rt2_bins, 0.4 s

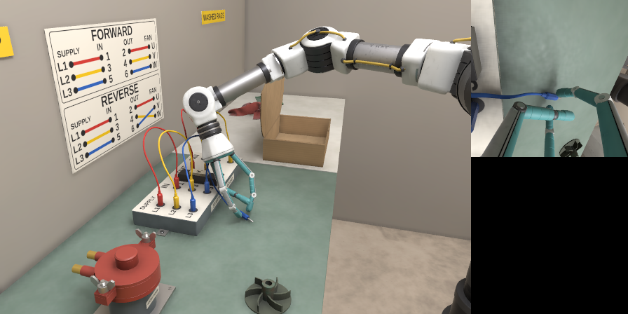R 534 -133 19, -44 21 -87, -79 37 48, 40, tips 0 39 174, 17 10 199, -18 10 199. Base. Camera 313 638 514, 27 -88 -40, -96 -29 0

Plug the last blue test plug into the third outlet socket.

0 127 118 126 128 128 128 197 128 128 128 128 128 128 128 128 128 128 128 128
